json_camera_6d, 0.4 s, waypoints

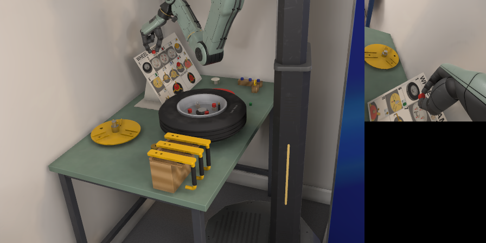R -140 -345 1972, 7 80 60, -99 12 -4, 5, tips 20 39 148, 22 71 150, 9 53 79, -13 50 71. Base. Camera 1647, -8 -88 -47
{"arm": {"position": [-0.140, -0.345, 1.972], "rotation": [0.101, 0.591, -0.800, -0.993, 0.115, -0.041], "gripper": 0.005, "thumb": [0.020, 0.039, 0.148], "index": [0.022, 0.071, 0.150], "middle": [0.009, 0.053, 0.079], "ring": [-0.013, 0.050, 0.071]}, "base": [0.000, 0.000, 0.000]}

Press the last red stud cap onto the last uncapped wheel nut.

{"arm": {"position": [-0.138, -0.347, 1.974], "rotation": [0.100, 0.589, -0.802, -0.993, 0.110, -0.043], "gripper": 0.000, "thumb": [0.021, 0.043, 0.147], "index": [0.022, 0.066, 0.149], "middle": [0.009, 0.053, 0.079], "ring": [-0.013, 0.051, 0.070]}, "base": [-0.002, 0.000, 0.039]}
